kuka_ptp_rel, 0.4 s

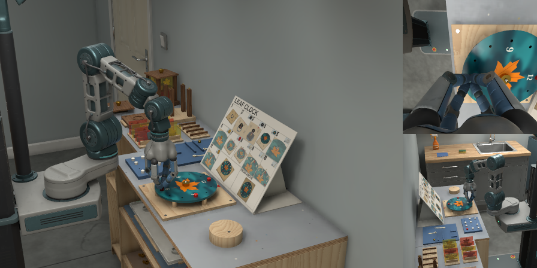R joints -26 83 -7 130 0 57 -13, 354 -147 63, 0 0 -100, 72 -69 0, 4, tips 0 -11 158, 12 0 159, 0 12 158, -12 0 159. Torso joints 584. Base. Camera -140 -1639 871, 37 85 -38, 92 -39 0

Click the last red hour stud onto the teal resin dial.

PTP_REL {A1 -1.78, A2 -0.57, A3 -1.75, A4 0.30, A5 0.02, A6 1.43, A7 2.34}
GRIP(19.9)
SET_thumb({thumb_x 0.0, thumb_y -11.2, thumb_z 0.1})
SET_index({index_x 11.9, index_y 0.0, index_z -0.5})
SET_middle({middle_x 0.0, middle_y 9.2, middle_z -0.4})
SET_ring({ring_x -12.3, ring_y 0.0, ring_z 0.3})
